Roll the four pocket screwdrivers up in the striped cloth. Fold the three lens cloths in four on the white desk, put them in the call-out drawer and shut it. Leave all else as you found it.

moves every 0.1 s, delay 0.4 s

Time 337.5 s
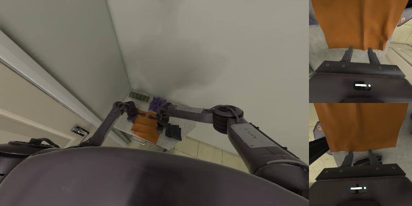C558 R513700317499600501535500594046e570590289 L461700336500600499465499406046e429619262 E509557

R500511501500499501500 L499511499501499500500
R500508500500499501500 L499508499
R501505499 L500505498
R501504498e494499502 L501503498
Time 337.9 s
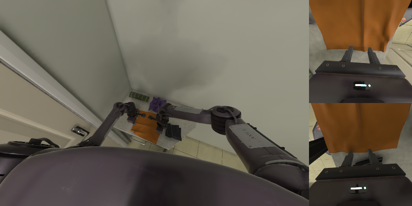C558 R513703317499600501534500594046e568590289 L461703336500600499466499406046e429619263 E509557

R501503499e494499502 L501503499500500500500
R500501500
hold
hold
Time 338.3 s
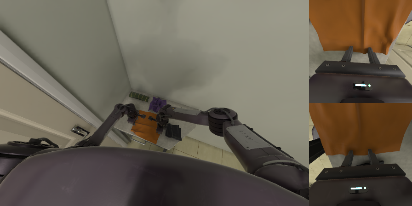C558 R513707317498600500533500594046e566592288 L460707335500600500467500406046e427619263 E509557

R501500499500500500494 L500500499500500500494
hold
hold
hold
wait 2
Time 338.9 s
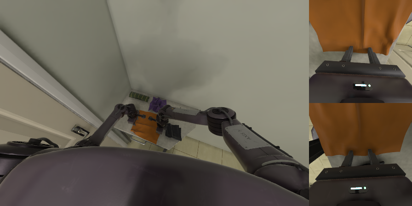C558 R512708318498600500533500594046e565592289 L460708336500600500466500406046e427619264 E509557

R501500499500500500494 L500500498500500500494
hold
hold
hold
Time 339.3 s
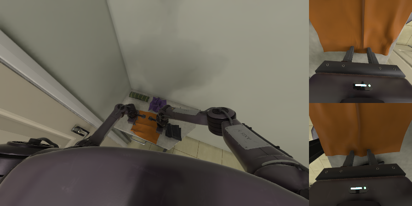C558 R512708318498600500533500594040e565592289 L460708336500600500466500406040e428619264 E509557

R501500498500500500495 L500501499500499501494
hold
L501500498500500500500
hold
R500500499500500500493 L500501499500500500494
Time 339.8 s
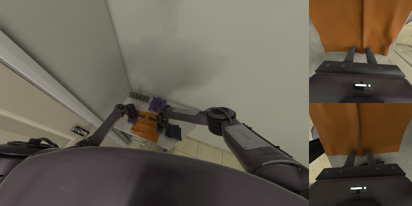C558 R513708318498600500533500594029e565592288 L460708336500600500467500406029e427619264 E509557

hold
hold
hold
R501500499500500500495 L500500499500500500494
hold
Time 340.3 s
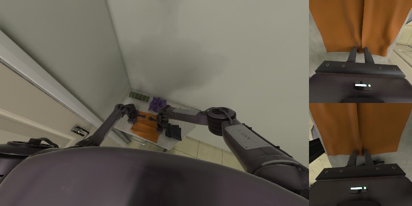C558 R513708318499600500533500594022e565592288 L461708336500600500467500406023e428619264 E509557

hold
hold
R501500499501500500494 L500501498500500500494
hold
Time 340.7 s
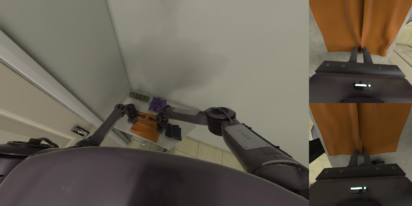C558 R513708318499600500533500594017e565592288 L461708336500600500467500406017e428619264 E509557

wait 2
R501500499500500500496 L500500499500500500497
L500500499500500500497
L500501498500500501497
hold
